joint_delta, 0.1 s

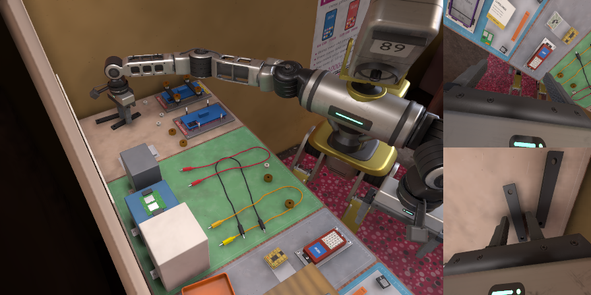R joints 72 79 -65 39 84 -89 -33, 339 -716 19, 5 -1 -100, -13 -99 0, 34. L joints 126 48 -97 106 -62 102 -120, 381 199 217, 0 0 -100, 0 -100 0, 110. Torso joints 281. Base. Camera 840 138 794, -55 -43 -71, -62 79 -1

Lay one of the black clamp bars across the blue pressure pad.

R494498500496504506498500 B500500500
